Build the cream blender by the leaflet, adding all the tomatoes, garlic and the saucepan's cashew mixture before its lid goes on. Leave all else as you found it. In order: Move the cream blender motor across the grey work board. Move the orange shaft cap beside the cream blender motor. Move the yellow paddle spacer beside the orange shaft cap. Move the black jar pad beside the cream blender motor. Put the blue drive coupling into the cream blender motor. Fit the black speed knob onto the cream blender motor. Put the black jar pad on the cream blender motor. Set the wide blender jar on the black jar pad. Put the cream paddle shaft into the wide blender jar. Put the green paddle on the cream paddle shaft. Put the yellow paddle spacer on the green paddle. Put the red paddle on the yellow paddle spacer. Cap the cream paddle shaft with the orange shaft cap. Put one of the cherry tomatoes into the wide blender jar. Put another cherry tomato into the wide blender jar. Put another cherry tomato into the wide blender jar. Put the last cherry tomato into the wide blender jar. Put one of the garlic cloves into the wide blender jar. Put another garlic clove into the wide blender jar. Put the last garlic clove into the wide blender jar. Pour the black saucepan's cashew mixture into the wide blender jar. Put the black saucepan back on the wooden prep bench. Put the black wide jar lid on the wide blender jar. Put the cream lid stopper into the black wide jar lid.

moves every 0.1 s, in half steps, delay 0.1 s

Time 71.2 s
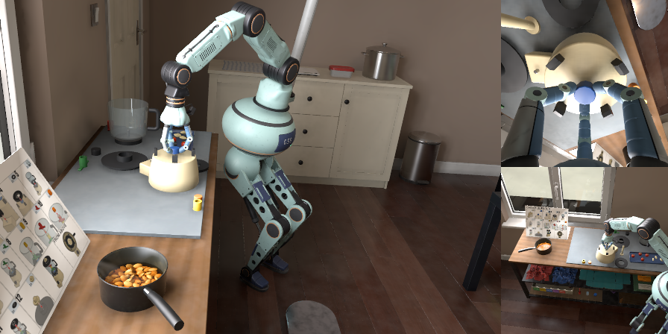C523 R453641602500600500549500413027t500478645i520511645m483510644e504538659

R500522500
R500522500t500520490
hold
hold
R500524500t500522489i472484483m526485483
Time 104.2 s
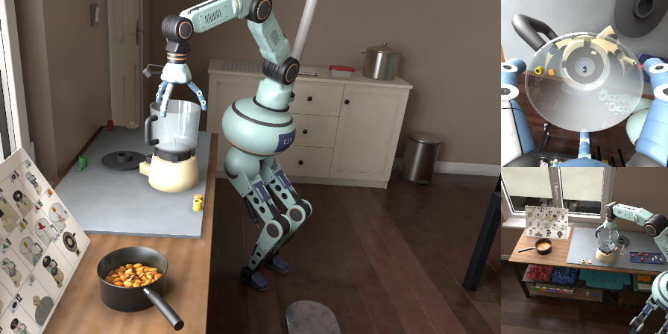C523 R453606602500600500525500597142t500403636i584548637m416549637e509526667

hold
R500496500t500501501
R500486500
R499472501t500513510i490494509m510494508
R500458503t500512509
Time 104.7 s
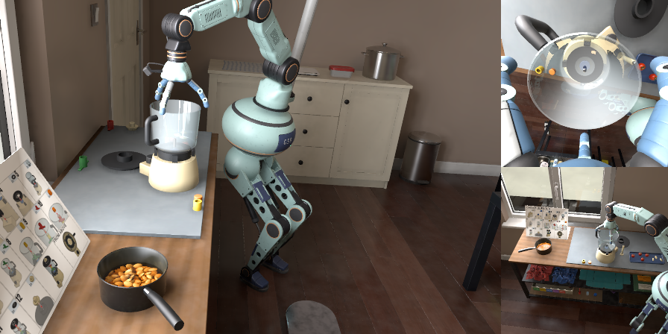C523 R453604603500600500525500597142t500399634i586550635m413550635e509526667

R498450511t500512509i489494509m512493509
R491446524t500511506i487493507m511494507
R484448540500498500500t500510504i487493504m511494505
R481450553t500509502i488493502m510494502
R481456562500498500500t500506501i489494501m510494501
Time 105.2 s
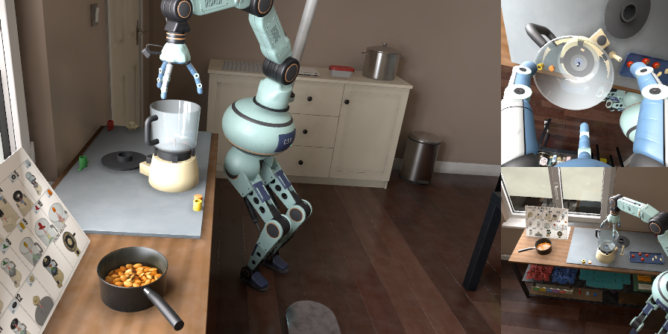C523 R451591609500600500524500597142t500419646i568539647m430540646e510521672

R478460564t500504500i490494500m510494500
R477468566500498500500t500504500i490494500m510494500
R476478567t500509500i490494500m510494500
R478494564503498500500t500510500i490494500m510494500
R481514556503496500500t500510500i490494500m510494500
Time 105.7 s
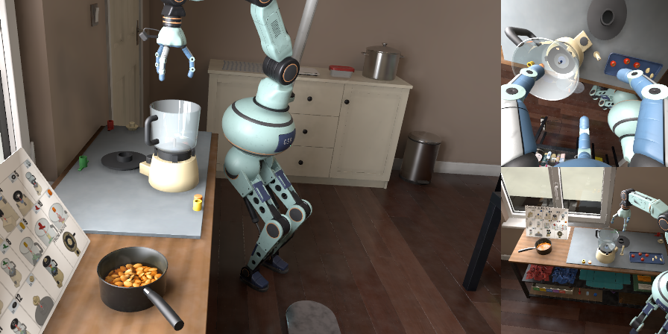C523 R445582627500600499523501597113t500429647i552530647m446531647e511513682

R485536546t500509500i490494500m510494500
R487556537500498500500t500509500i490494500m510494500
R490568529500498500500t500509500i490494500m510494500
R494576519t500509500i490494500m510494500
R496578510501498501500t500510500i489494500m511494500
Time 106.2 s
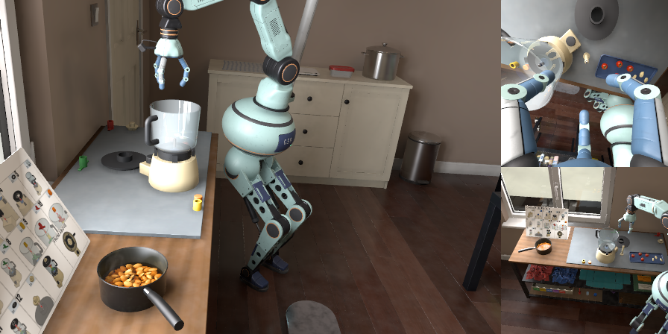C523 R441596637500600500520500598081t500444647i538522647m460523647e510512686

R497580506t500510500i489494500m511494500
R499578504499498501500t500511500i495497500m510494500
R500578503499498501500t500512500i495497500m505497500
R501578501500498500500t500512500m504498500
R500576500500498500500t500513500
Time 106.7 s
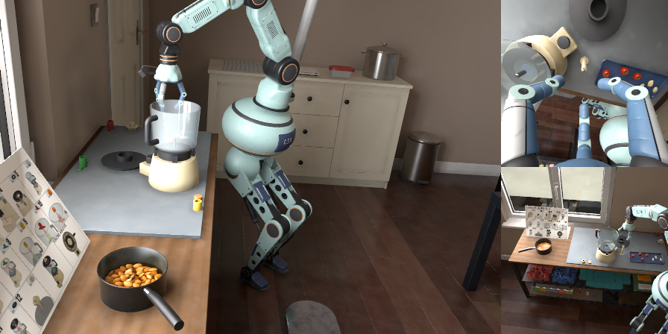C523 R441615639500600500518500598054t500458647i528516647m473515647e506516682

R500568500t500506498i491495497m510495497
R500558500t500504500i499500500m501500500
R500544500t500502500
R500532500500498500500i504502501m496502501
R500518500
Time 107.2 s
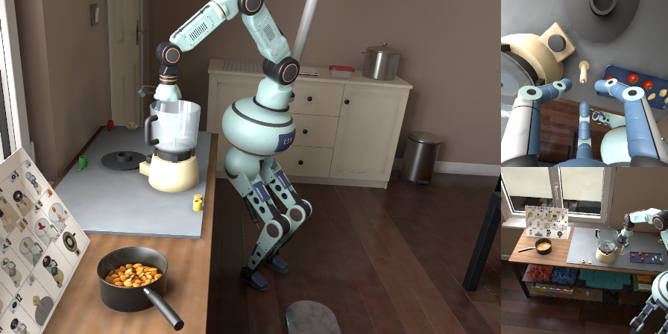C523 R441633639500600500517500598040t500470647i524514646m476514646e501521678

hold
hold
hold
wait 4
R501514499
R501528499
